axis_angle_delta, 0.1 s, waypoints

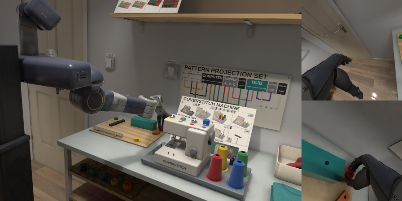R 748 -319 30, 0 0 -100, 96 -26 0, 24, tips 15 27 124, 24 65 125, 7 66 125, -10 40 66, -21 39 60. L 489 270 251, 0 0 -100, -86 -50 0, 96, tips 15 12 123, 21 -106 124, 4 -106 125, -13 -107 122, -28 -104 102. Base. Camera -609 -695 579, 92 31 -25, 34 -94 6

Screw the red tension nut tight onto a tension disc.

right position: 0.0 0.0 -0.4; rotation: -0.61 -0.76 -0.22 0.1; gripper: 0.8; thumb: 0.1 0.3 -0.1; index: 0.0 0.0 -0.1; middle: 0.0 0.0 -0.1; ring: 0.0 0.0 0.0; little: 0.0 0.0 -0.1
left position: -0.1 0.0 0.0; rotation: 1.00 -0.08 0.00 0.3
base: 0.0 0.0 0.0
